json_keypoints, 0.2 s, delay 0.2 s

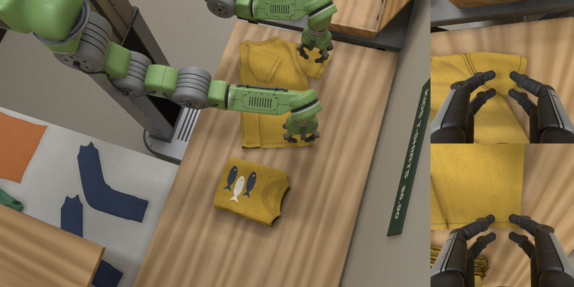R 604 -111 855, 1 0 -100, 94 34 1, 23, tips 19 -20 147, 18 19 146, -18 19 146, -18 -20 146. L 566 192 857, 1 1 -100, 99 -13 0, 23, tips 18 20 146, 18 -20 147, -18 -19 147, -18 20 147. Base. Camera 657 -511 2052, -25 23 -94, 93 33 -17
{"right": {"points": [602.4, -110.9, 975.3, 583.9, -118.1, 855.0, 624.3, -103.4, 855.6], "thumb": [18.7, -19.6, 146.6], "index": [18.4, 19.4, 146.5], "middle": [-18.4, 19.4, 146.5], "ring": [-18.4, -19.9, 146.1]}, "left": {"points": [564.8, 190.8, 976.6, 587.0, 188.9, 856.7, 544.0, 194.6, 856.6], "thumb": [18.4, 19.7, 146.5], "index": [18.4, -19.7, 146.8], "middle": [-18.4, -19.1, 146.5], "ring": [-18.4, 19.7, 146.8]}, "base": [0.0, 0.0, 0.000]}

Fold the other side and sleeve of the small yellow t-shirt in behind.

{"right": {"points": [623.5, -103.4, 964.5, 603.2, -111.0, 844.5, 643.4, -96.3, 844.4], "thumb": [18.7, -19.5, 146.6], "index": [18.4, 19.7, 146.9], "middle": [-18.4, 19.6, 146.9], "ring": [-18.4, -19.4, 146.1]}, "left": {"points": [594.2, 193.7, 964.1, 614.5, 189.8, 843.9, 572.5, 197.6, 844.2], "thumb": [18.4, 19.1, 146.5], "index": [18.4, -20.0, 146.5], "middle": [-18.4, -20.2, 146.6], "ring": [-18.4, 20.0, 146.5]}, "base": [0.1, -0.1, 0.000]}
